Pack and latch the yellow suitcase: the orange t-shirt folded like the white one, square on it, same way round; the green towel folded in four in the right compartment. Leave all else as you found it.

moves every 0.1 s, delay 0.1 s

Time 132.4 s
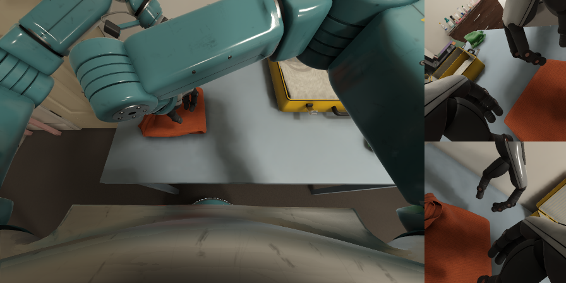C566 R482581309500600500545500589030t515524624i521569625m504569625e541525304 L480581345500600500403500523030t515476625i521431625m504431625e411547302 E501566

R513505501500517500500e499496499 L512506501500503500500
R512506501500517500500e499503500 L512506501500503500500
R512508501499517500500 L511508500500503500500
R512509501499517500500 L510508500500503500500
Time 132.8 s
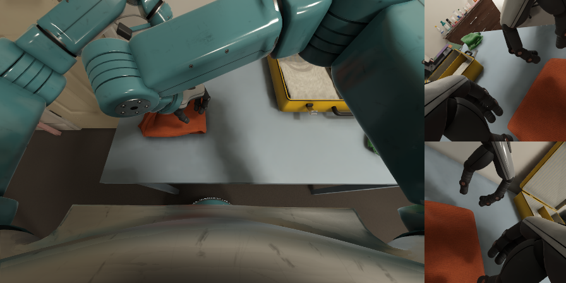C566 R489584309500600500568500573030t515524624i521569625m504569625e541525304 L486583345500600500404500528030t515476625i521431625m504431625e417548304 E501566

R510508501500516499500 L508508501500503499500
R508507501500514499500e499504500 L507507500500503499500
R506505501500510500500 L505506500
R504504501500507500500 L504504500500501500500
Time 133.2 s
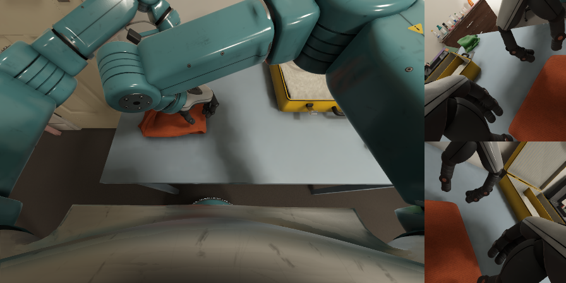C566 R492586310500600500581500559030t515524624i521569625m504569625e541527304 L488586345500600500405501531030t515476625i521431625m504431625e419549305 E501566

R502503500500504500500
hold
L500500500
hold
hold
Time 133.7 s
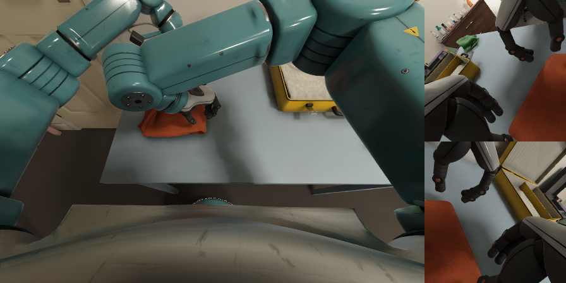C566 R493587310500600500584500555030t515524624i521569625m504569625e541528304 L489587346500600500405501532030t515476625i521431625m504431625e420550305 E501566

R501501500499500501500 L501501498501500501500
R502502501499500502500 L503503497501500503500
R503504502498500504500 L505505496501500505500
R503506502497500505500 L506506494502500506500
R504507502496500506500 L507507493502500506500
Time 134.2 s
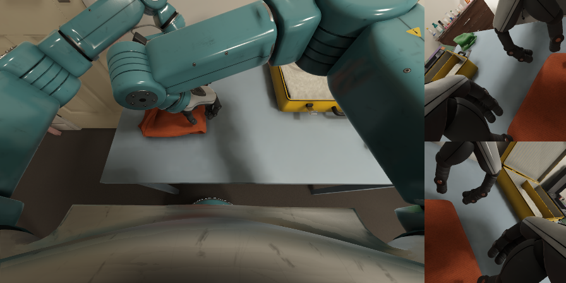C566 R493588310497600498583503555030t515524624i521569625m504569625e543529305 L490588345497600501405497531030t515476625i521431625m504431625e421550305 E501566

R504508502495500506500 L507507492503500507500
R504508502495500507500 L508508493503500508500
R503508502496500507500e516503503 L507508494502500508500
R503508502496500507500e515500502 L505508496502500508500
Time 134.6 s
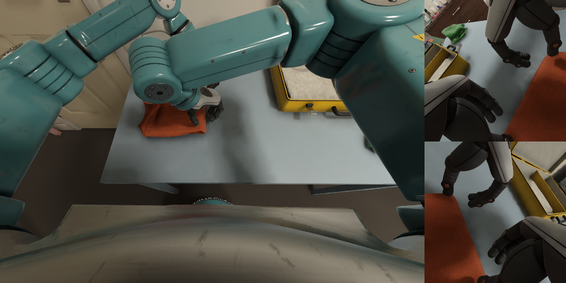C566 R494592311488599492583514554030t515524624i521569625m504569625e550531306 L493591342487599505406486531030t515476625i521431625m504431625e423549306 E501566

R502509501496500506500e513499501 L503509498502500507500
R501511500497500504500e506498500 L502511498
R501514500e501500500 L500514499
R500512501 L499513500500500500500
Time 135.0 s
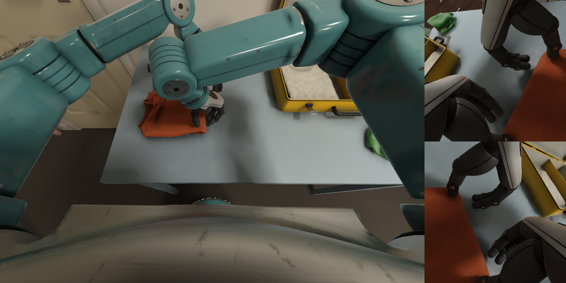C566 R495596311480597487581524553030t515524624i521569625m504569625e554531307 L494595341478597507408476531030t515476625i521431625m504431625e426549307 E501566

R500508500 L499509501
R500504500 L500505500
hold
hold
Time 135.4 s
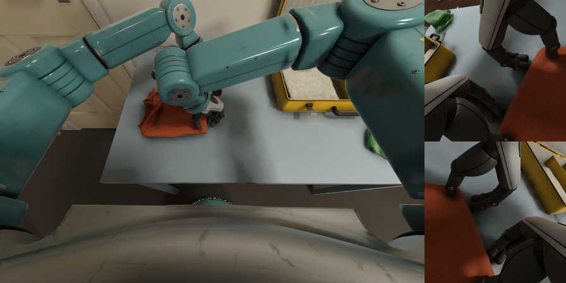C566 R495599311480597487581524553030t515524624i521569625m504569625e554532307 L494599340477597507408476531030t515476625i521431625m504431625e426551306 E501566

hold
Lt500499500
Rt500501500
Lt501499500
hold
Rt500505500i500497500m500496500 Lt500494500i500505500m500504500
R500501500i500496500m500495500 Lm500505500
R499501499t500505500m500495500 L499501500t500494500i500506500m500505500
Rt500505500i500496500m500495500 L499501501t500495500i500506500m500505500
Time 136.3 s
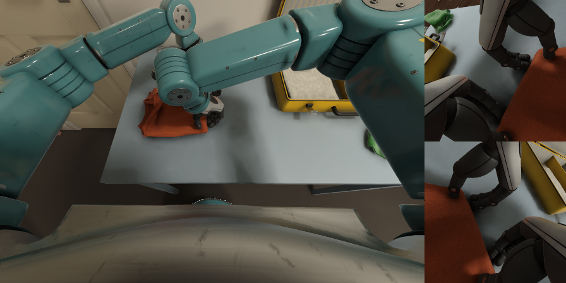C566 R495599311480597487581524553023t515528625i521566625m504565625e554532307 L494599340477597507408476531021t515471625i521435626m504435625e426551306 E501566

R498501499t500505500i500496500m500495500 L498501501t500494500i500506500m500505500
Rt500506500i500496500m500495500 L498501501t500494500i500506500m500505500
R498500499t500506499i500496500m500495500 Lt500493499i500506499m500505500
Rt500507499i500495500m500495500 L498501501t500492499i500507499m500505500
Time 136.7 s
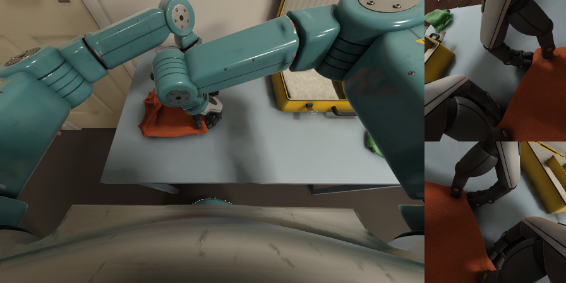C566 R494600311480597487581524553014t515532625i521562625m504559625e554533307 L493599341478597508408476531011t515467625i521441626m504441625e426551306 E501566

R498500499t500507499i500495500m500495500 Lt500492499i500507500m500505500
Ri500494500m500494500 L498500501m500506500
R498500499t499504499i500493499m500494499 L498500501t500493499i500508498m500506499
R498501498t499501499i500492499m500493499e499505500 L497501501t499492499i500508497m500506499
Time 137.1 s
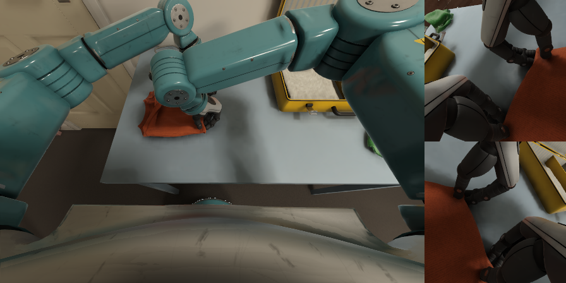C566 R494599310480597487581524553007t516535625i521559626m504555627e553533307 L492599341477597507408476531001t516462625i522446627m504446626e425551306 E501566

R498501498i500492499m501492499e499507500 Lt499496499i499505498m500506499
Ri500492499 Lt500493498i499506498m501502499
Ri500492498 Lt500487496i498510497m501503498
Rt499506499i499495498m500497498 Lt501483494i498513496m501505497
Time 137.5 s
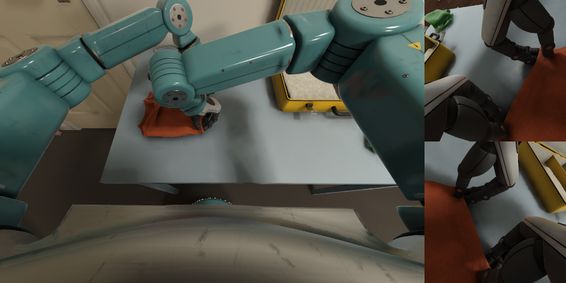C566 R493599310480597487581524553004t516532625i522554627m504550627e553534307 L492599341478597507408476531000t516461625i522447626m504449626e425551306 E501566

Rt500512497i499493497m500495497
Rt500517495i498490496m500494497 Lt501483494
Rt500517495i499489496
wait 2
R499498500500499499500t501517495i498489496m501493497 L499498501
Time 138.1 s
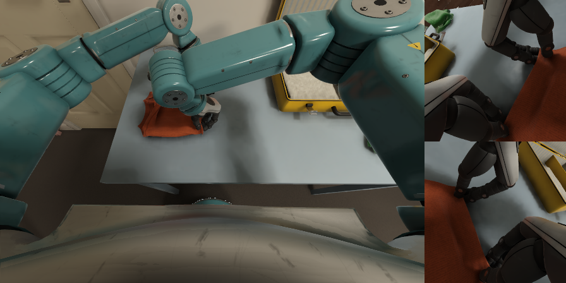C566 R493599310480597487581524553002t516534625i522552626m503549627e553534307 L492599341478597507408476531000t515461625i521448626m504450625e425551306 E501566

R499494500501499499500e498503500 L498495501500500499500
R498490500502499498500i498488495m501493496 L498490501500500498500
R498487499502499497500 L497486501499499497500
R497483499502499497500m501493496 L497482501499499496500
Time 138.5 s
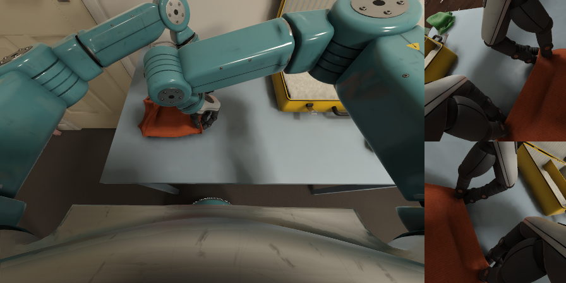C566 R493596310482598488581522555002t516534625i522552626m503549627e552534307 L491596341479598507407478531000t515461625i521448626m504450625e424550306 E501566

R496481499502499497500 L496481501499499496500
R496480500503499496500 L496480501499499496500e493490500
R496480500503499496500 L497479501498499495500
R497482500502499497500 L497480501499499495500
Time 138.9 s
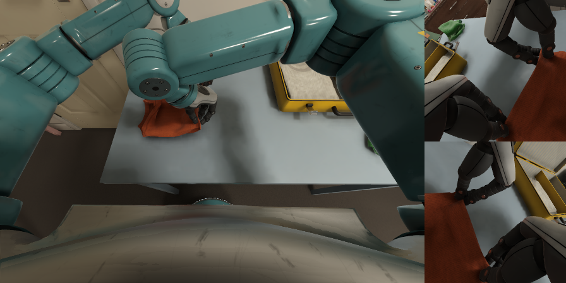C566 R492588310487599491581515557002t516534625i522552626m504549627e548530306 L490589341485599505406484529000t515460625i521448626m504450625e421548306 E501566

R497485500502499497500 L497484501499499496500
R498488500e495489498 L498488501
R499492499501500498500e494487497 L499491501499499498500
R500496499
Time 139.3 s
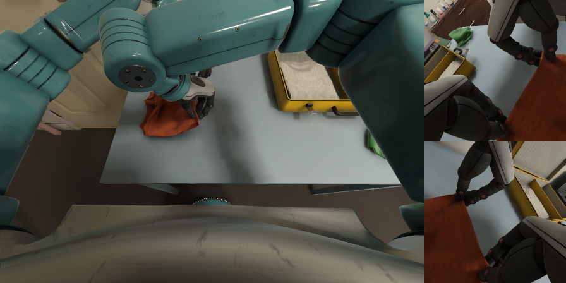C566 R491582310491599494581511558002t516534625i522552626m504549627e545525305 L489582341489599503405489528000t515460625i521448626m504450625e419545305 E501566

hold
R500500500
hold
hold
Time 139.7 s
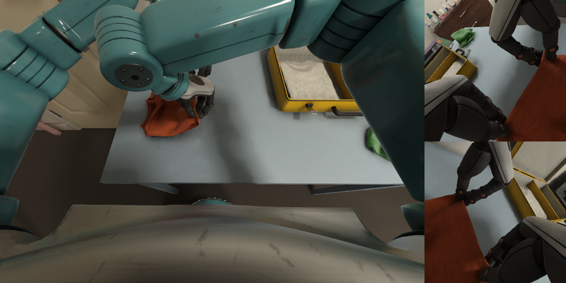C566 R491582310492599494581510558002t516534625i522552626m504549627e545523305 L489582341490600503405490528000t515460625i521448626m504450625e419545305 E501566

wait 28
R500499500 L500498500
R500495499e501501499 L500494500e503500499
R500487499e501499497 L500487500501500500500e507499496
R500480499501500500500e501492494 L500480499e510493493
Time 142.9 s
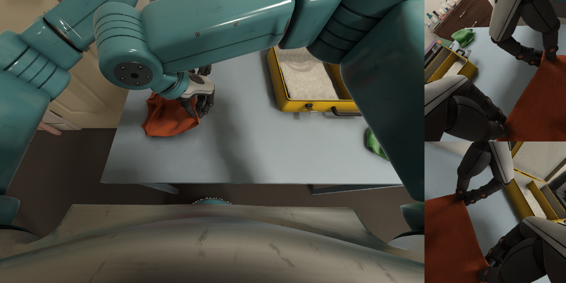C566 R491581310491599494581510558002t516534625i522552626m504549627e545524305 L489581342490599503405490528000t515460625i521448626m504450625e419546306 E501566

R500475499e501484492 L500475499e511486492
R500472499e501479492 L500471499e512482493
R500473500e501479492 L500473500e511481494
R500477500e501480492 L500477501e510481494
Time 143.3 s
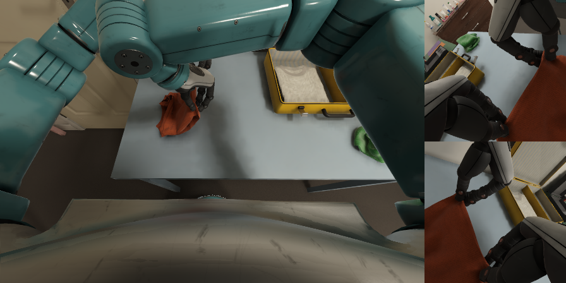C566 R491580315491600495581510558002t516534625i522552626m504549627e545528307 L489579346491599504404490528000t515460625i521448626m504450625e423551307 E501566

R500479499e501480493 L500479500e509481494
R500481499e501481493 L500481500e508481494
R500481500e501482493 L500481500e508481494
R500479500e501482493 L500479501e509480494
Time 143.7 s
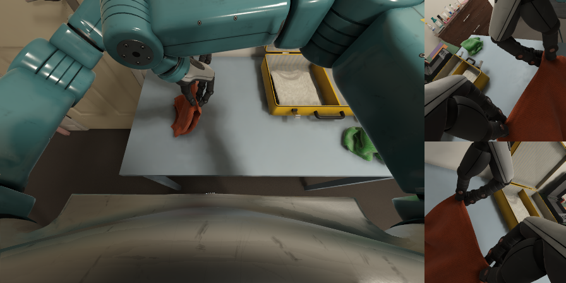C566 R491580319492600495581510558002t516534625i522552626m504549627e546528308 L489580350490599503404490528000t515460625i521448626m504450625e427552309 E501566

R500479500e501481493 L500480500e509479494
R500479500e501480493 L500479500e510478494
R500478500e501480493 L500478501e511478494
R500481500e501481493 L500481501e511480494
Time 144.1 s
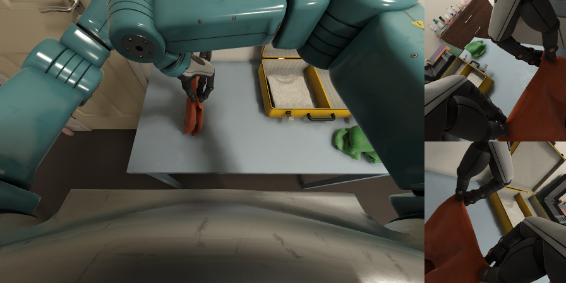C566 R491581324492599495581510558002t516534625i522552626m504549627e546529309 L489580355491599503404490528000t515460625i521448626m504450625e432552310 E501566

R500487501e500484494 L500487501e510483494
R500494501499499500500 Le509492496
hold
L500501501499500500500
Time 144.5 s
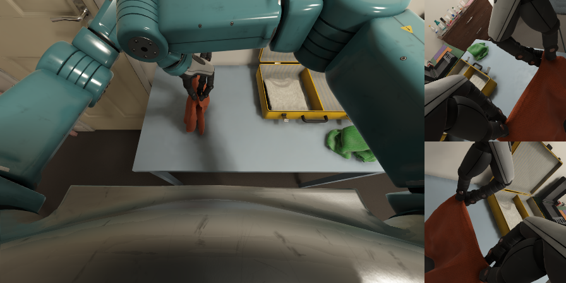C566 R491583326492599494581510558002t516534625i522552626m504549627e546531310 L489583358490599503405490528000t515460625i521448626m504450625e434553311 E501566

L500499501
hold
hold
hold
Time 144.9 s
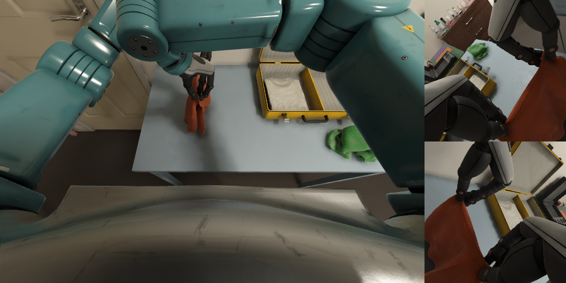C566 R491583326492599494581511558002t516534625i522552626m504549627e546531309 L489583357491600503405490528000t515460625i521448626m504450625e435553311 E501566

R500500500
hold
hold
hold
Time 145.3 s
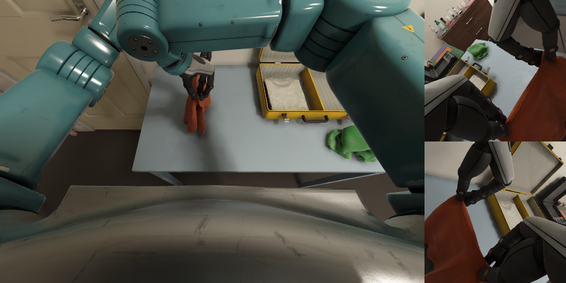C566 R491583326492599494581510558002t516534625i522552626m504549627e546531309 L489583357491600503405490528000t515460625i521448626m504450625e435553311 E501566

hold
hold
hold
hold
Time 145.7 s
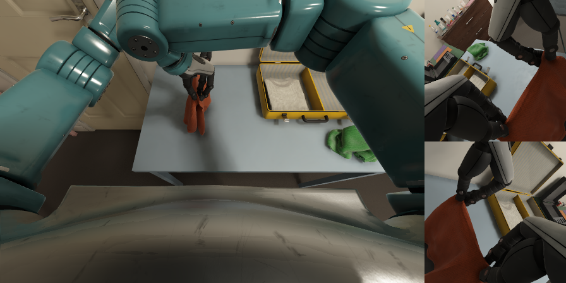C566 R491583326492599494581511558002t516534625i522552626m504549627e546531309 L489583357491600503404490528000t515460625i521448626m504450625e435553311 E501566

hold
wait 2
R501498499501499499500 L499498500500499500500
R502497499501497499500e502491500 L499496500500497499500
R504495500502494498500e504483499 L498494500501494497500e489501499
